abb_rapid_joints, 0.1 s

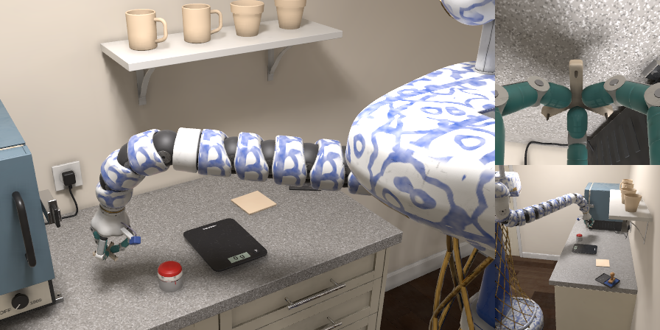R joints -52 32 -2 0 -9 -27 -23, 681 532 101, 26 11 -96, 15 98 15, 11, tips 0 -14 132, 12 6 133, -11 6 133. Torso joints 586. Camera -514 823 933, 77 -45 -45, -51 -86 0
MoveAbsJ [-51.8,31.6,-2.2,0.2,-8.9,-27.2,-23.5], vmax, fine, tool0;
g_MoveTo 11.3;
Set_thumb [0.0,-14.4,132.2];
Set_index [12.2,6.0,132.5];
Set_middle [-11.3,6.3,132.8];
Set_torso [586.3];

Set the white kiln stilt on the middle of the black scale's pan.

MoveAbsJ [-51.2,32.3,-2.7,-0.6,-8.8,-26.9,-23.0], vmax, fine, tool0;
g_MoveTo 0.0;
Set_thumb [0.0,-11.4,130.3];
Set_index [4.3,3.1,127.6];
Set_middle [-2.6,2.5,126.9];
Set_torso [580.4];
